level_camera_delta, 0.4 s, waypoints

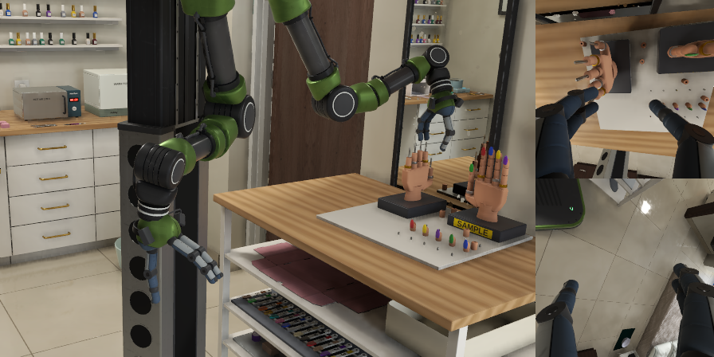R -140 535 1143, 46 87 -19, 80 -50 -33, 126, tips 0 -75 146, 12 74 147, -12 74 147. L 509 389 1893, -6 99 12, 45 14 -88, 70, tips 0 43 145, 12 -44 147, -12 -44 147. Base. Camera 637, 1 27 96, 100 -4 0

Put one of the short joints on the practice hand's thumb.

R500500500 L520554397501503501475t500488500i500512500m500515500 B500500500
